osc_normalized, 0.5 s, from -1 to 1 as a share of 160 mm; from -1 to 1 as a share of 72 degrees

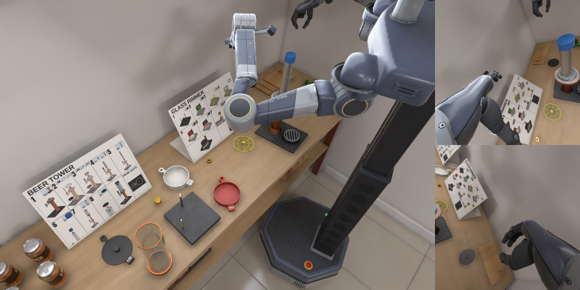R 426 -496 461, -1 0 -100, 94 34 -1, 20, tips 15 29 124, 24 65 125, 6 65 125, -10 40 66, -21 39 59. L 507 24 530, 0 0 -100, -57 82 0, 96, tips 15 36 106, 21 -130 107, 4 -130 108, -13 -131 104, -31 -125 83. Base. Camera 85 942 1196, 32 -57 -76, -87 -50 0

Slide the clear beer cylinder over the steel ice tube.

[-0.009, -0.008, -0.001, 0.000, 0.000, 0.000, 0.58, 0.000, 0.000, 0.000, 0.000, 0.000, 0.000, 0.000, 0.000, 0.000, 0.000, 0.000, 0.000, 0.000, 0.000, 0.000, -0.014, 0.221, -0.070, 0.001, 0.001, 0.084, -1.00, 0.003, -0.074, 0.064, 0.001, 0.073, 0.064, 0.001, 0.073, 0.063, 0.000, 0.077, 0.065, 0.012, 0.062, 0.069, 0.000, 0.000, 0.000]
